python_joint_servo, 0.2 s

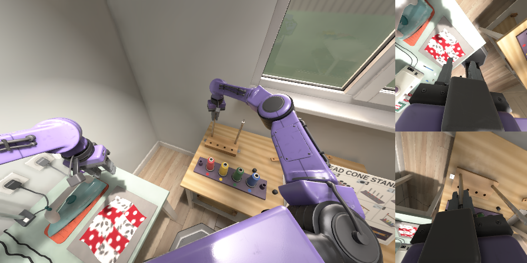R joints 100 25 48 45 -31 -86 47, 662 -313 219, 0 0 -100, -19 -98 0, 13. L joints 155 42 26 123 -35 -74 62, 420 228 330, 0 0 -100, -9 -100 0, 40. Torso joints 829. Base. Camera 124 -24 782, 62 -21 -76, -31 -95 0
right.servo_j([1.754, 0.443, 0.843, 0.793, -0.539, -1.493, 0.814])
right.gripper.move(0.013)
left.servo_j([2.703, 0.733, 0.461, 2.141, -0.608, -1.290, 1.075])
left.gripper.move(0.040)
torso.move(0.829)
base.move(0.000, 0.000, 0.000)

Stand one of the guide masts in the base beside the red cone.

right.servo_j([1.788, 0.453, 0.838, 0.819, -0.531, -1.513, 0.833])
right.gripper.move(0.000)
left.servo_j([2.705, 0.734, 0.460, 2.143, -0.609, -1.289, 1.075])
